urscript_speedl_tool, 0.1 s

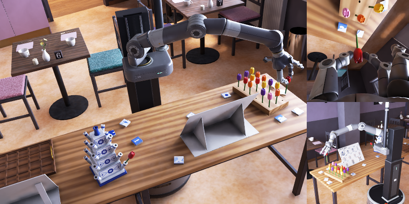R 651 1024 1469, 40 92 -3, 66 -26 71, 22, tips 0 -24 176, 30 102 173, 0 22 178, -30 105 172. Base. Camera 1296, -6 60 80, 99 10 0

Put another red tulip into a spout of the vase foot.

speedl(in_tool([-0.086, -0.120, -0.101, 0.06, -0.06, 0.73]), a=5)
rq_move(242)
set_thumb([0.000, 0.000, 0.000])
set_index([0.000, 0.000, 0.000])
set_middle([0.000, 0.000, 0.000])
set_ring([0.000, 0.000, 0.000])
set_base([0.000, 0.000, 0.00])
